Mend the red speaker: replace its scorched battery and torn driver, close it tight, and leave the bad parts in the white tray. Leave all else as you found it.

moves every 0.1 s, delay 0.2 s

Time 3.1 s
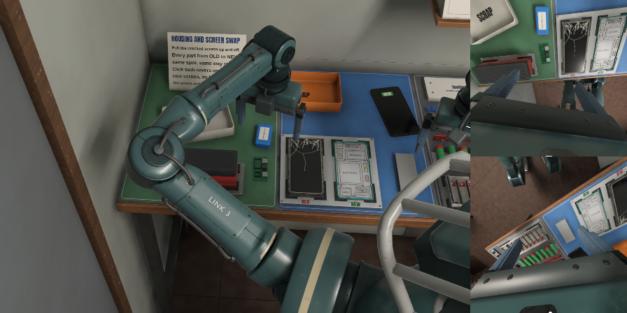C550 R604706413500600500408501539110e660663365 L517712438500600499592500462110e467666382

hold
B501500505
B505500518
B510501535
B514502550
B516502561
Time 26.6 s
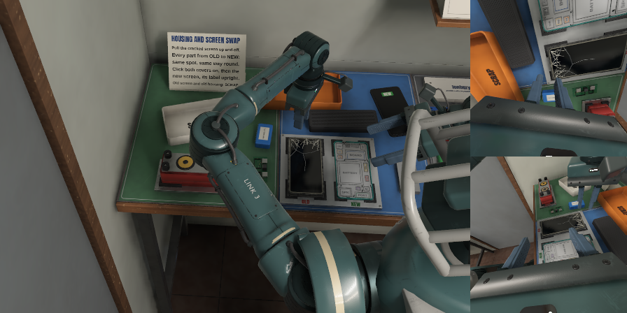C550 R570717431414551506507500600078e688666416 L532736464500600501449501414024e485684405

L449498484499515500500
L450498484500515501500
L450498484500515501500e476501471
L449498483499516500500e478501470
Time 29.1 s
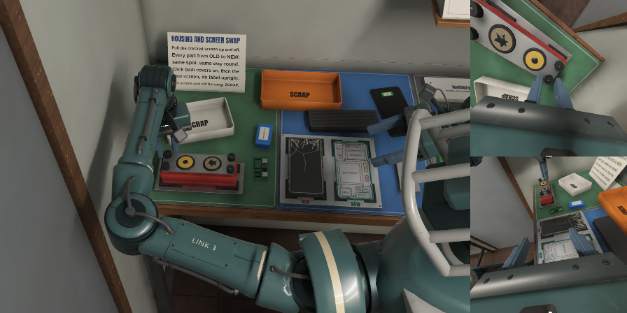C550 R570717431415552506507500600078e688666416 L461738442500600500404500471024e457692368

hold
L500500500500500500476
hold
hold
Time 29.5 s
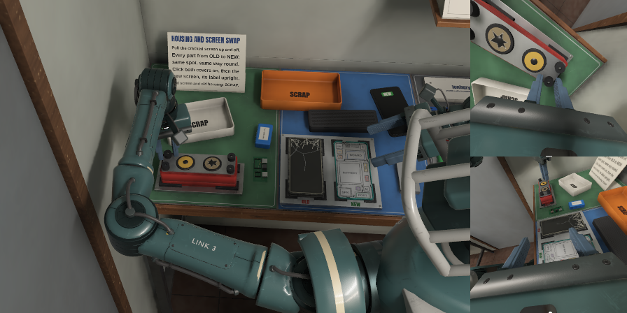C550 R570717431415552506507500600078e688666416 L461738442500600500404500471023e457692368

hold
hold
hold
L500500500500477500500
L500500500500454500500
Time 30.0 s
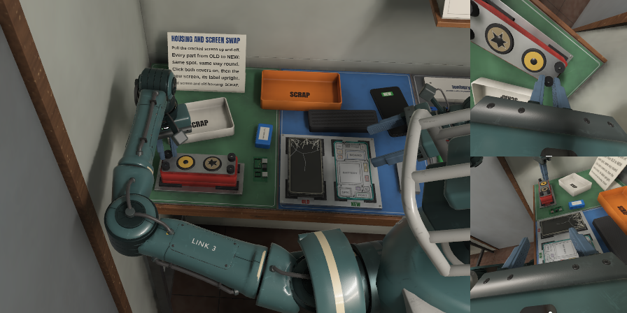C550 R570717431415552506507500600078e688666416 L461738442500600500404500471016e457692368

L500500500500445500500e500498499
L500500500500444499500
L500500500500444499500
L500500500500444500500e501497500
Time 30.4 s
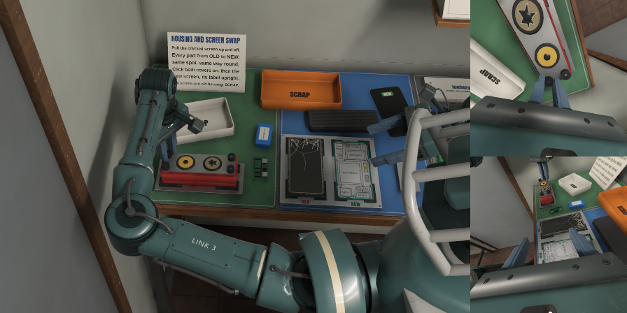C550 R570717431415552506507500600078e688666416 L461738442500600500450500414016e457692368

L500500500501444500500
L500500500501444500500
L500500500500444500500
L500500500500444500500
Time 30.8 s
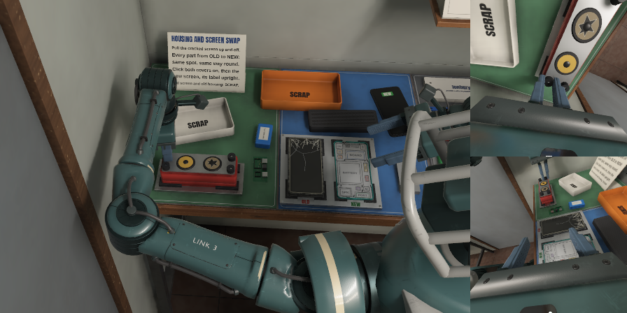C550 R570717431415552506507500600078e688667416 L461738442500600500530500405016e457691368

L500500500501443500500e500496500
L500500500501443500500
L500500500501444500500
L500500500500445500500
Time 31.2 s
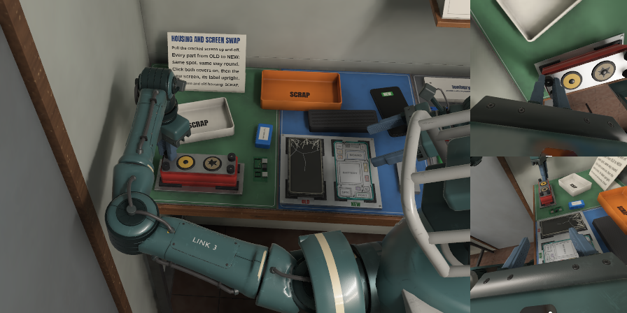C550 R570717431414551506507500600078e688667416 L461738442500600500591500460016e457691368

L500500500500445500500
L500500500501444500500e500497500
L500500500501443500500
L500500500501444500500
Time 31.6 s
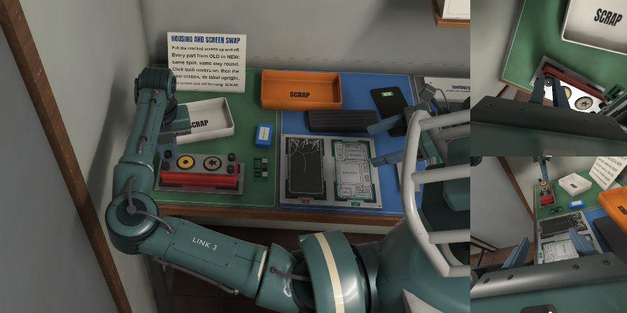C550 R570717431415552506507500600078e688667416 L461738442500600499592500540016e457691368

L500500500500445500500
L500500500500444500500e500498500
L500500500501444500500
L500500500501444500500
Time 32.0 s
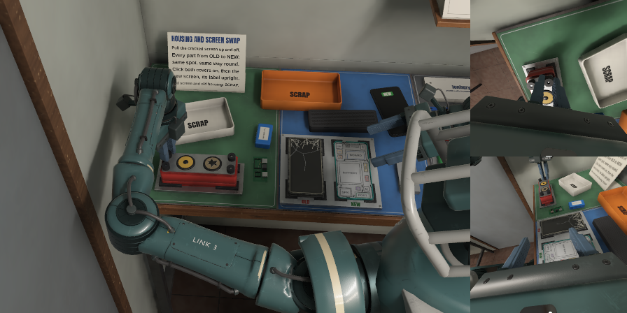C550 R570717431415552506507500600078e688666416 L461738442500600499531501595016e457690368

L500500500500445500500
L500500501500444500500e501496500
L500500500501444500500
L500500500501448500500
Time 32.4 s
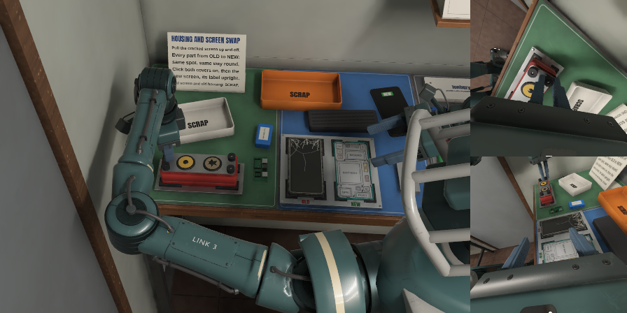C550 R570717431415552506507500600078e688666416 L461738442500600499450501587016e457690368

L500500500500467500500
L500500500500488500500
hold
hold
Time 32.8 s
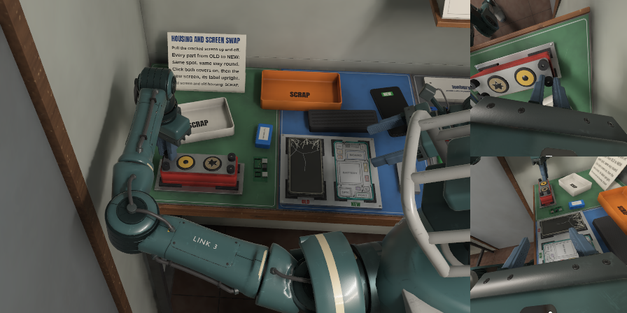C550 R570717431415552506507500600078e688667416 L461738442500600499415501552016e457690368

L500500500501523500510
L499500500500547500505
L499500500500556501500e500498501
L500500501500556501500
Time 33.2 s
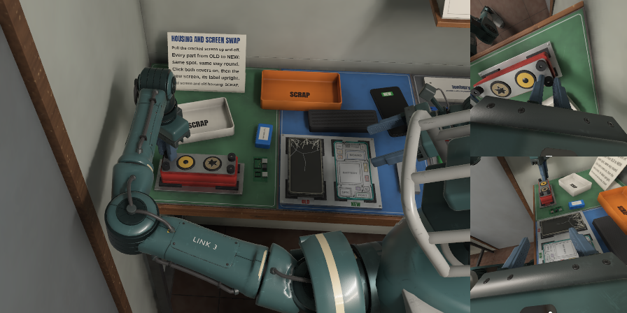C550 R570717431415552506507500600078e688667416 L461738442500600500437500578026e457690367

L501500500500556500500
L500501500500555500500
L500500500500555500500
L500499500500556500500e500499499
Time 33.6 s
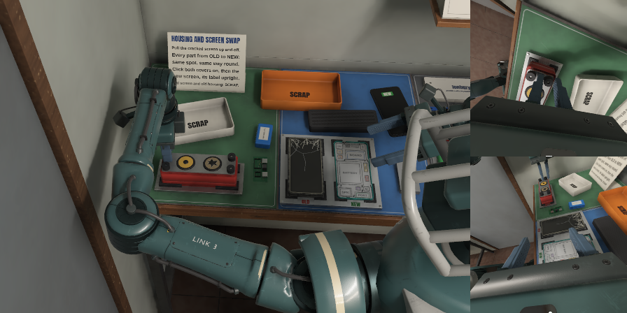C550 R570717431415552506507500600078e688666416 L461738442500600500515500599021e457691367

L500500500500557500500
L500500500500556500500
L500500500500556501500
L500500500500556501500e500499500
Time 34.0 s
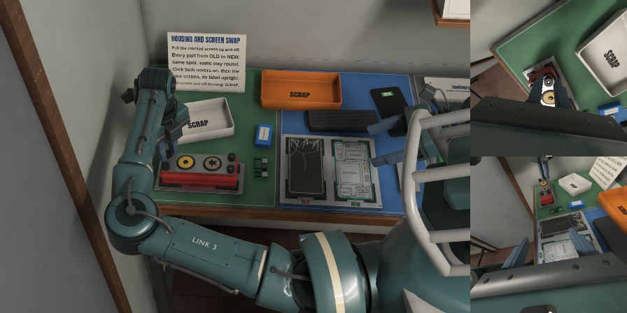C550 R570717431415552506507500600078e688666416 L461738442500600500584500555021e457691367

L500500500499556501500
L500500500500555500500
L500501500500556500500
L499500500500556501500e500499499
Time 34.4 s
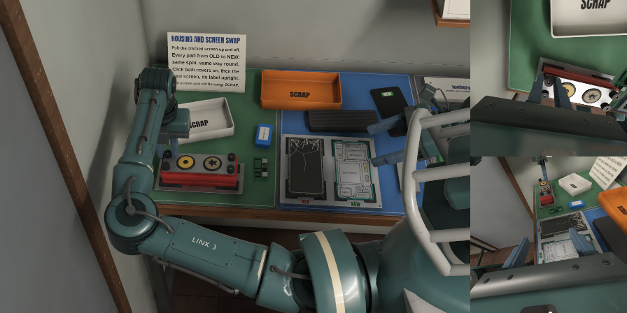C550 R570717431415552506507500600078e688666416 L461738442500600500597500475021e457691368

L500500500500556501500
L501500500500555500500
L500500500499555500500
L499500500500556501500e500499499
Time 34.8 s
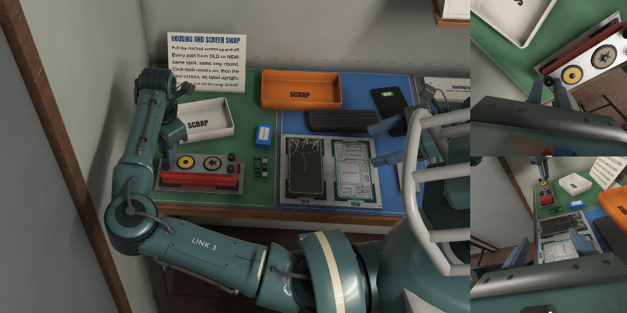C550 R570717431415552506507500600078e688666416 L461738442500600500546500411021e457692367

L500500500500556501500
L500499500500556500500
L500500500500556500500
L500501500500555500500e500499500
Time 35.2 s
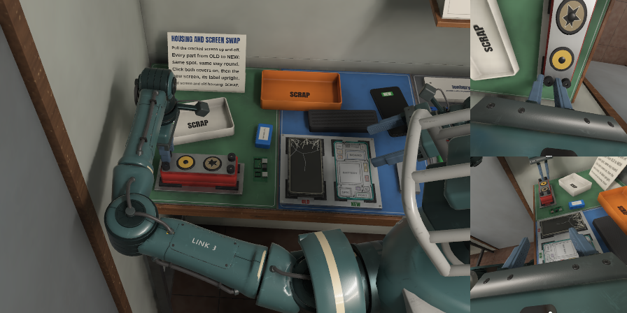C550 R570717431415552506507500600078e688666416 L461738442500600500465500406021e457692368

L500500500500555501500
L500499500500553501500
L500500500500533500500
L500500500500507500490
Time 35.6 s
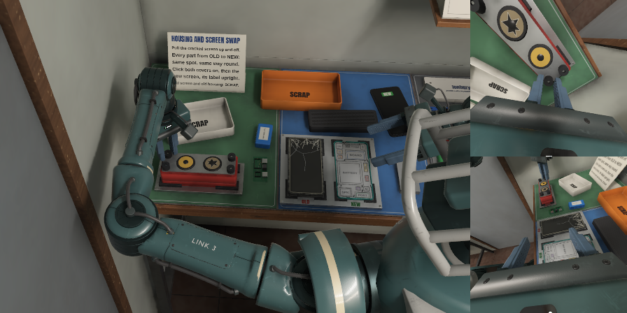C550 R570717431415552506507500600078e688666416 L461738442500600500408500462021e457692368

L500500500500478500500
L500500500500456500500e500498499
Re502504501 L500500500500446499500
L500500500500444499500
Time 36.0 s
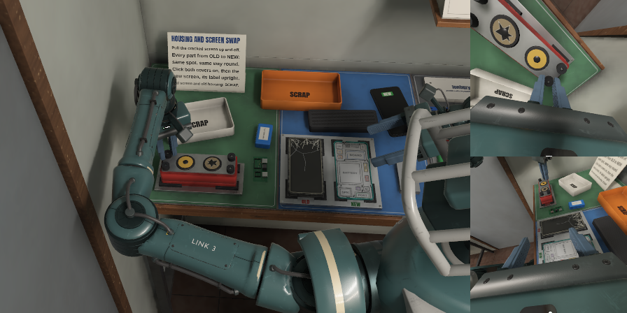C550 R570717431415552506507500600078e688666416 L461738442500600500419500441017e457692368

L500500500500444500490e500499499
L500500500500444500500
L500500500500444500500
L500500500500445500500e501496500
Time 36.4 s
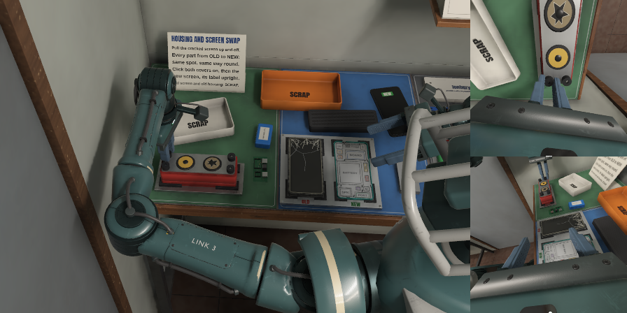C550 R570717431415552506507500600078e688667417 L461738442500600500490500401016e457692368

Re501502500 L500500500500445500500
L500500500501444500500
L500500500501444500500
L500500500500444499500
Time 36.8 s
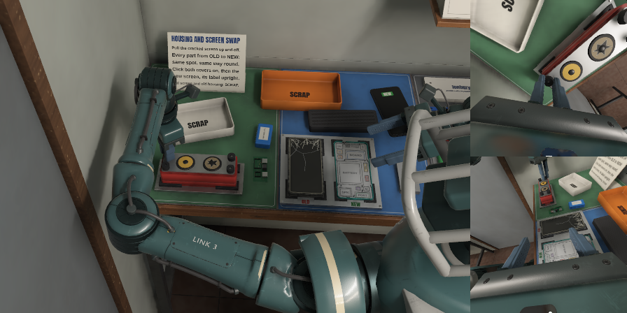C550 R570717431415552506507500600078e688667417 L461738442500600500567500426016e457690367

L500500501500444499500
L500500500501445500500
L500500500501445500500e500497499
L500500500501444500500
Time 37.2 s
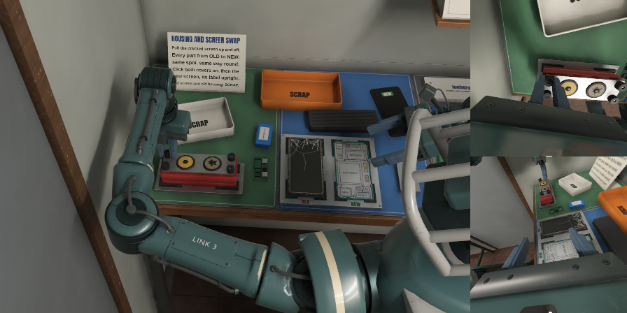C550 R570717431415552506507500600078e688667417 L461738442500600500600500500016e457691368

L500500500500444500500
L500500500500445500500
L500500500501444500500
L500500500501444500500e500497498
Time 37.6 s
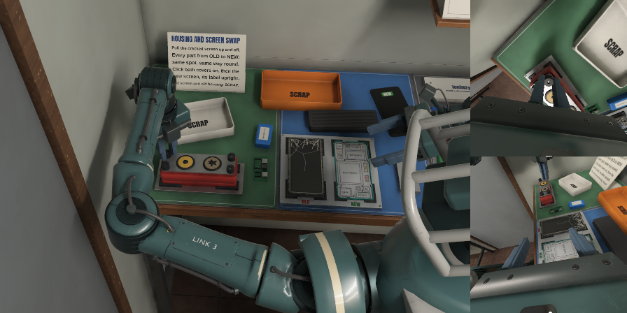C550 R570717431415552506507500600078e688667417 L461738442500600499568501574016e457691368

Re500499500 L500500500501444500500
L500500500500444500500
L500500500500444500500
L500500500500444500500
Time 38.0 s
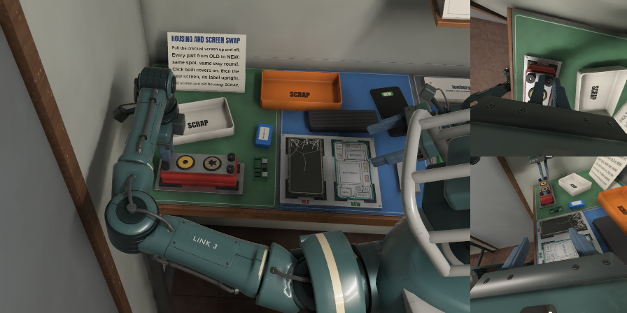C550 R570717431415552506507500600078e688667417 L461738442500600500490500600016e457689368

L500500500501444500500
L500500500501448500500
L500500500500468500500
L500500500500488500500
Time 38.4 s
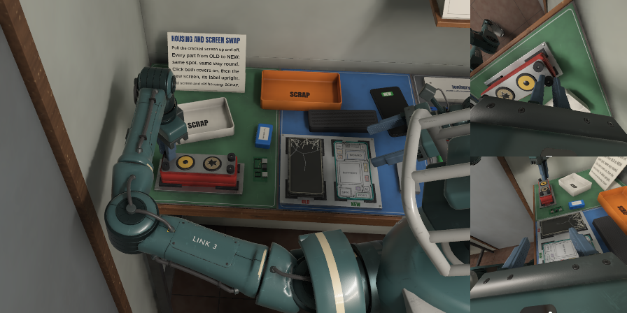C550 R570717431415552506507500600078e688667417 L461738442501600500421500561016e457690367

hold
L500500500
L500500500500505501510e500497498
L500500500500524501505
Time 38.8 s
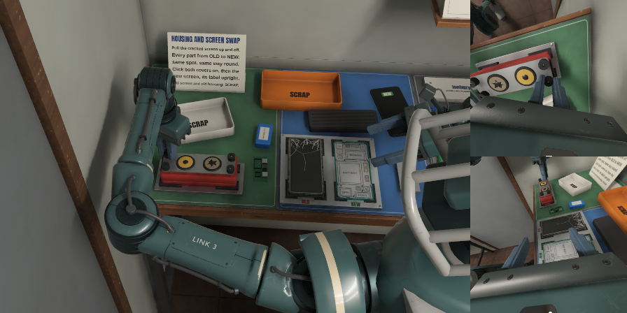C550 R570717431415552506507500600078e688667417 L461738442501600500415501552016e457690368

L500500501501544500500
L500501500500553500500
L500500500500555500500e500500499
L500500500500556500500
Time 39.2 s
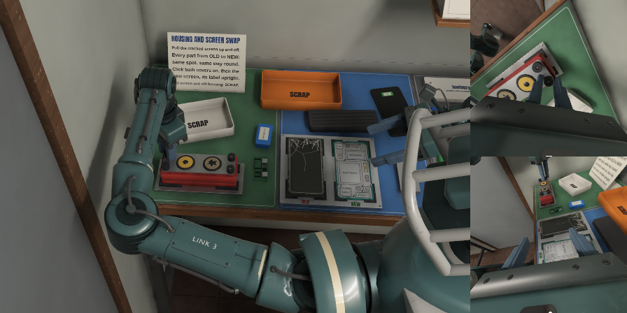C550 R570717431415552506507500600078e688667417 L461738442500600500454500589021e457690367

L500500500500556500500
L500500500500556501500e500500499
L500500500500556501500
L500499500499556500500
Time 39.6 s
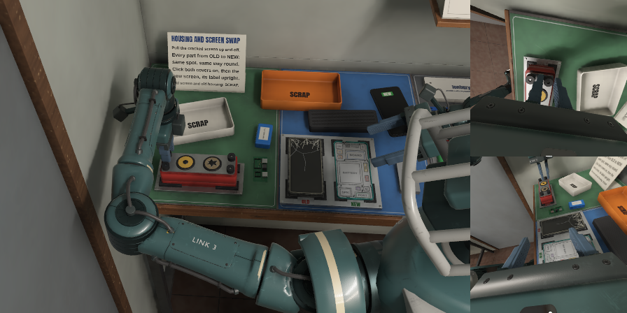C550 R570717431415552506507500600078e688667417 L461738442500600500535500594021e457691367

L500500500499556500500e501498501
Re500499500 L500501500500556500500
L500500500500555500500
L499500500500555501500
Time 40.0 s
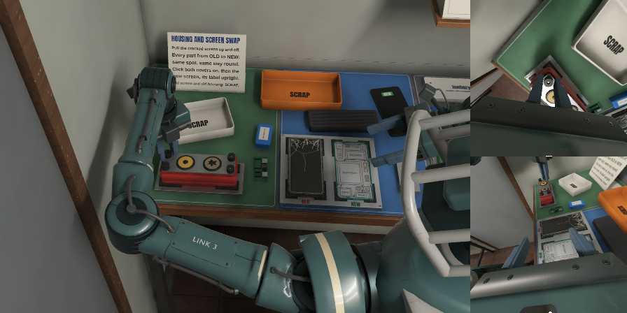C550 R570717431415552506507500600078e688667416 L461738442500600500593500536021e457690368

L499501500500556501500
L500499500500556500500
L500500500500556500500
L500500500500555500500
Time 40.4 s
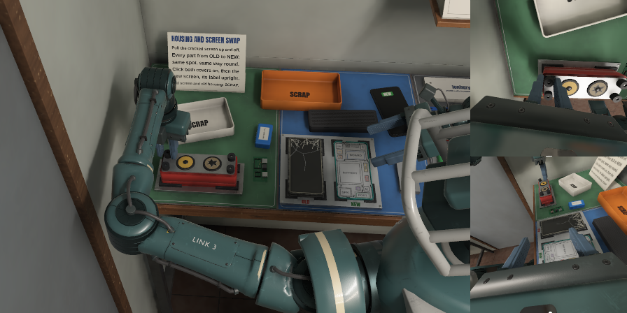C550 R570717431415552506507500600078e688667417 L461738442500600500589500455021e457691368

L500500500500556501500e500499499
L500500500500556501500
L501500500500556501500
L500500500500556500500
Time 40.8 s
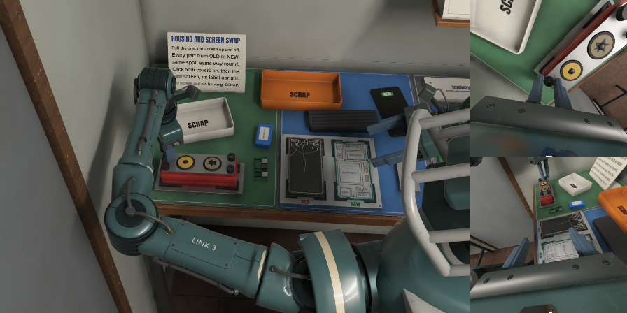C550 R570717431415552506507500600078e688667417 L461738442500600500527500404021e457691368

L500500500500555500500e500498500
L500500500500556500500
L500500500500557501500
L500500500500555501500
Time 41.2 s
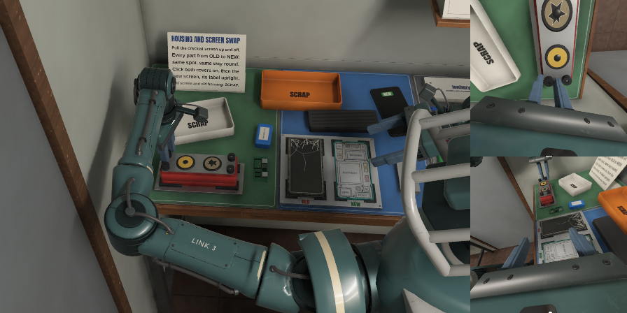C550 R570717431415552506507500600078e688667417 L461738442500600500446500416021e457691368

L500500500500551500500
L500500500500533500500e500499499
L500500500500508500490
L500500500500479500500
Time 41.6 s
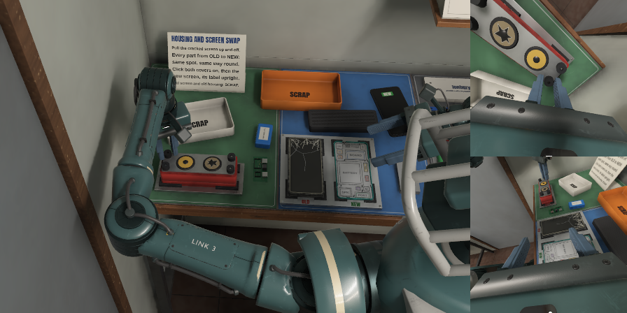C550 R570717431415552506507500600078e688667417 L461738442500600500405500469021e457692368

L500500500500456500500
L500500500500446500500e500499499
L500500500500444500500
L500500500500444499490
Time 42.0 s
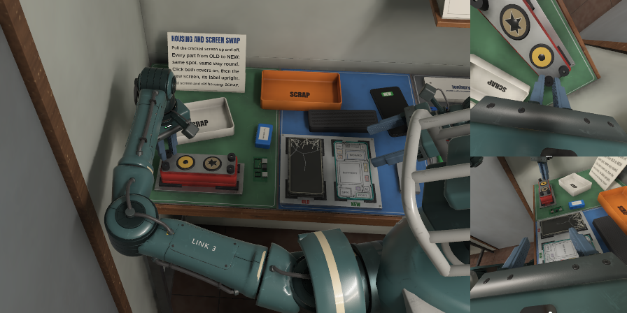C550 R570717431415552506507500600078e688667417 L461738442500600500433500426017e457692368

L500500500500444499500e500498499
L500500500500444499500
L500500500500444500500
L500500500500445500500e501497500
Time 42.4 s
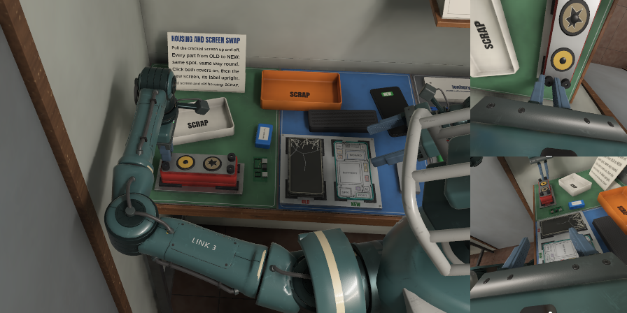C550 R570717431414551506507500600078e688667417 L461738442500600500511500401016e457691368

Re501502499 L500500500501445500500
L500500500501444500500
L500500501501444500500
L500500501500444500500
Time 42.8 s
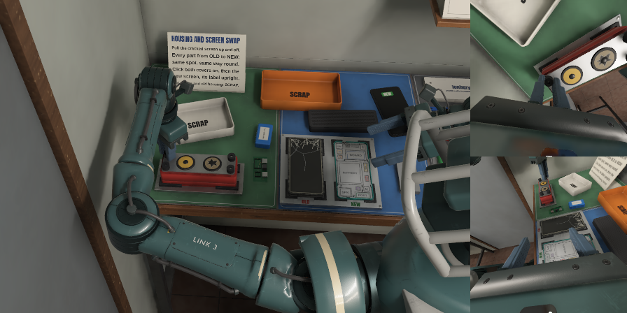C550 R570717431415552506507500600078e688667416 L461738442500600500581500441016e457690368

L500500501501444500500
L500500500501444500500
L500500500501444500500e500497500
L499500500500444500500
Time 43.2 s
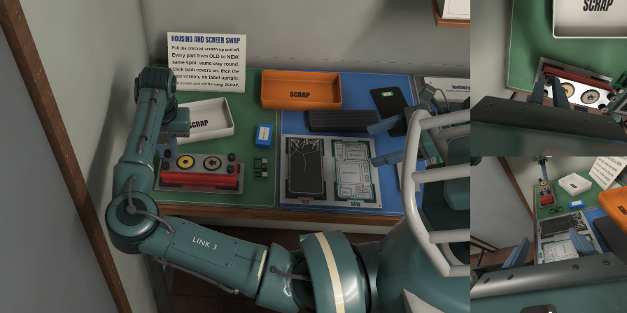C550 R570717431415552506507500600078e688667416 L461738442500600500598500520016e457691368

L499500500501444500500
L500500500501444500500
L500500500500444500500e500498499
L500500500500444499500
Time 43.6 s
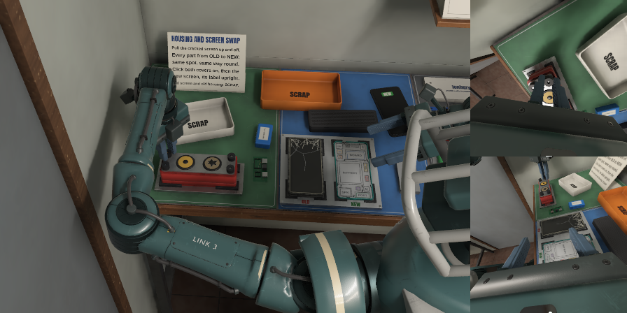C550 R570717431415552506507500600078e688667416 L461738442500600500550500586016e457691368

L500500500501444499500
L500500500501444500500
L500500500500444500500e500498498
L500500500500444500500
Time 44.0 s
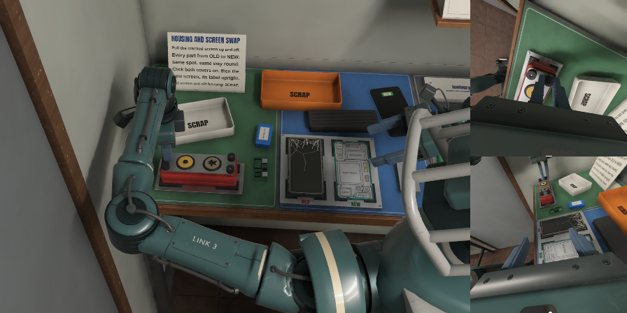C550 R570717431415552506507500600078e688667416 L461738442500600500470500595016e457690368

L500500500500448500500
L500500500501468500500
hold
hold
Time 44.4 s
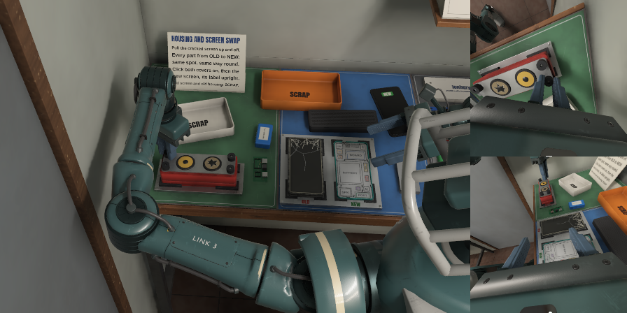C550 R570717431415552506507500600078e688666417 L461738442500600500416500554016e457690368

L500501500500500500500
L500501500500504500510
L500500500500523500505e500498498
L500500500501544500500
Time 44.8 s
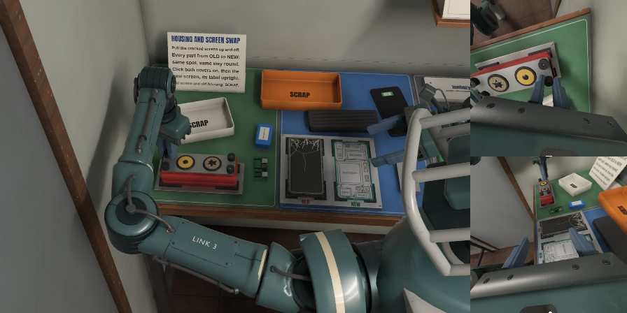C550 R570717431415552506507500600078e688666417 L461738442500600500416501555021e457690368

L500500500501554501500
L499500500500556501500
L500500500499555500500e501498501
L500500500499555500500
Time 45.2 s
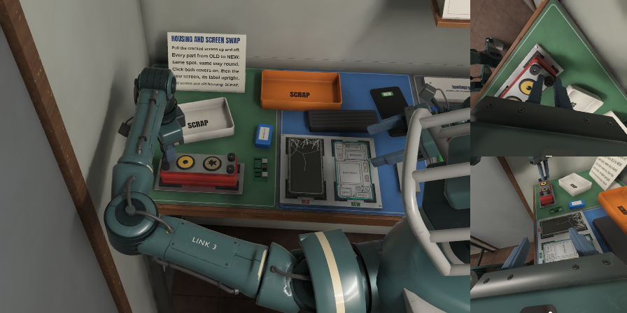C550 R570717431415552506507500600078e688666417 L461738442500600500475500597021e457691367

L500499500500555500500
L500500500500556500500
L500501500500556500500e500499499
L500500500500556501500
